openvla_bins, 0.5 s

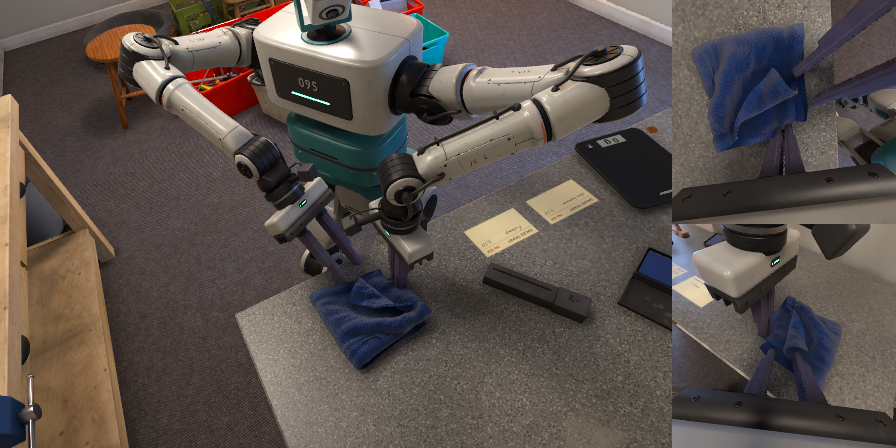R 22 81 844, 61 75 25, -60 64 -47, 34. L 120 103 856, 9 65 75, -46 -64 61, 4. Camera 741, -11 -65 -75

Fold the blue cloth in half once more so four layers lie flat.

134 137 132 128 128 128 68 126 122 123 136 95 157 7
